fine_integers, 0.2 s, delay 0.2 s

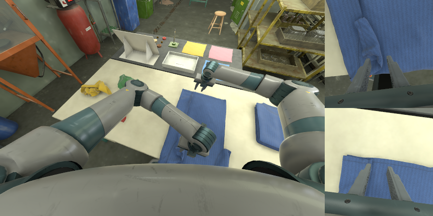R 707 -292 909, 30 -6 -95, -34 -94 -5, 41. L 238 -133 916, 2 5 -100, -34 -94 -6, 41. Base. Head 0 58. Camera 125 -3 1559, 53 0 -85, 0 -100 0
70668,-29221,90939,30538,-5488,4847,4109,23823,-13264,91611,-30404,5304,-156,4091,0,0,0,-16,10113

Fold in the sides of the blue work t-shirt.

70664,-29232,90931,30535,-5489,4845,4109,26307,-8276,90649,-30747,5357,-105,1990,-1,-7,-3,-21,10108
